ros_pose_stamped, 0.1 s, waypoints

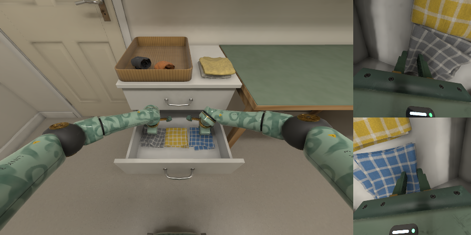R 674 -145 513, 29 1 -96, 96 -2 29, 27. L 676 135 513, 28 10 -96, -96 2 -28, 27. Base. Head 0 50. Camera 273 0 1109, 64 0 -77, 0 -100 0
right_pose: {position: {x: 0.6736, y: -0.1453, z: 0.5127}, orientation: {x: 0.707, y: 0.692, z: 0.107, w: 0.099}}
right_gripper: {position: 0.0268}
left_pose: {position: {x: 0.6762, y: 0.1348, z: 0.5132}, orientation: {x: -0.698, y: 0.701, z: -0.063, w: 0.136}}
left_gripper: {position: 0.0267}
base: {forward: 0.0000, left: 0.0000, turn_left: 0.000}
head: {pan: 0.000, tilt: 0.874}

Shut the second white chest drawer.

right_pose: {position: {x: 0.6743, y: -0.1456, z: 0.5136}, orientation: {x: 0.707, y: 0.692, z: 0.107, w: 0.099}}
right_gripper: {position: 0.0304}
left_pose: {position: {x: 0.6769, y: 0.1349, z: 0.5137}, orientation: {x: -0.697, y: 0.700, z: -0.066, w: 0.139}}
left_gripper: {position: 0.0303}
base: {forward: -0.0001, left: 0.0005, turn_left: 0.000}
head: {pan: 0.005, tilt: 0.870}
